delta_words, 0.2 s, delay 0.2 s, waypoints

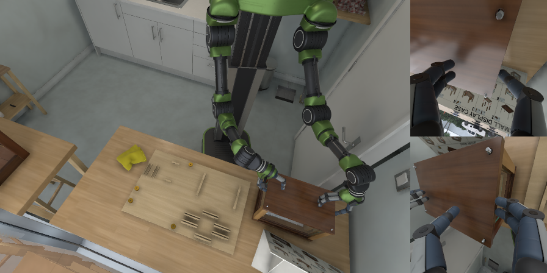R 385 967 359, 46 83 -32, -83 52 18, 64, tips 0 -44 145, 12 37 146, -12 37 147. L 639 976 268, -38 90 -19, 87 28 -40, 78, tips 0 45 146, 12 -50 146, -12 -50 146. Base. Camera 2038, 5 83 55, 100 -6 0

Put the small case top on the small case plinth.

R left 4 away 2 tipaway 0 open 5t500500500i500504500m500504500 L right 3 up 2 near 2 tipaway 0 open 4t500505499i500500500m500499500 B500500500
